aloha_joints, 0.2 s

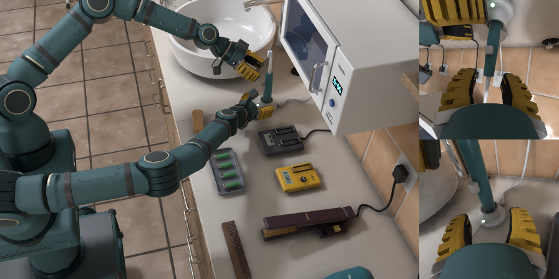R joints 6 87 46 60 10 -11 102, 799 151 52, 74 59 -33, 61 -79 -7, 62. L joints 26 53 31 74 5 11 -60, 801 201 157, 75 -42 -50, 49 87 0, 44. Torso joints 95. Camera 407 -883 1113, 14 65 -75, 97 -23 -2
[0.458, 0.921, 0.549, 1.296, 0.081, 0.187, -1.045, 0.50, 0.107, 1.513, 0.806, 1.050, 0.173, -0.194, 1.773, 0.71, 0.095]

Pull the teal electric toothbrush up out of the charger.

[0.429, 0.977, 0.542, 1.212, 0.069, 0.224, -1.051, 0.49, 0.029, 1.576, 0.778, 0.860, 0.194, -0.086, 1.769, 0.70, 0.095]
